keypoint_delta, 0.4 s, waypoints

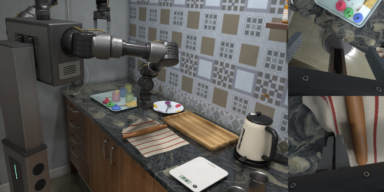R 26 646 1412, 0 100 0, 53 0 -85, 2. L -276 204 1839, 0 100 0, 80 0 -60, 110. Camera 724, 1 34 94, 100 -4 0

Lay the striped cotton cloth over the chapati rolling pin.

R536501441503500496498500504 L500500500500500500500500500
